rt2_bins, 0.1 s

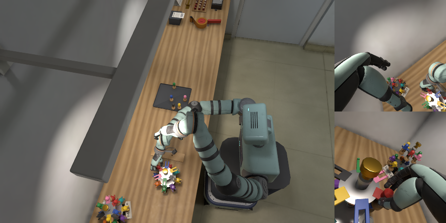R 566 133 219, -15 18 -97, 63 77 5, 23, tips 13 21 104, 18 55 105, 3 57 105. L 487 113 641, 0 0 -100, -100 0 0, 81, tips 13 10 103, 18 -89 104, 3 -90 105. Base. Camera 405 470 1498, 11 -49 -87, -99 -11 -6

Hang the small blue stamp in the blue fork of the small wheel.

0 133 125 131 128 128 128 156 128 128 128 128 129 128 128 128 128 128 128 128 128 128 128 0 128 128 128 128 128 128 128 128 128 128 128 128
